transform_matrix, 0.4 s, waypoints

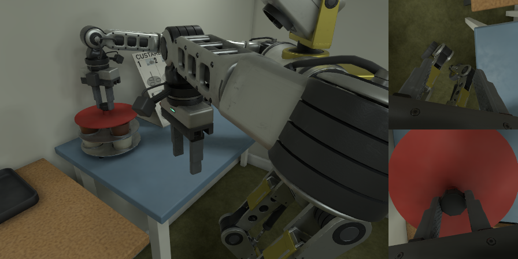R 586 -172 147, 0 0 -100, -94 34 0, 33. L 322 196 182, 0 0 -100, 48 -88 0, 60. Base. Camera 317 615 463, -2 -89 -46, -100 3 0
right matrix: -0.340 -0.940 -0.003 0.586 -0.940 0.340 -0.001 -0.172 0.002 0.003 -1.000 0.147; gripper: 0.033
left matrix: 0.877 0.480 -0.003 0.322 0.480 -0.877 -0.005 0.196 -0.005 0.003 -1.000 0.182; gripper: 0.060
base: 0.000 0.000 0.000

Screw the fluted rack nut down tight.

right matrix: -0.385 -0.923 -0.003 0.586 -0.923 0.385 -0.001 -0.172 0.002 0.003 -1.000 0.147; gripper: 0.051
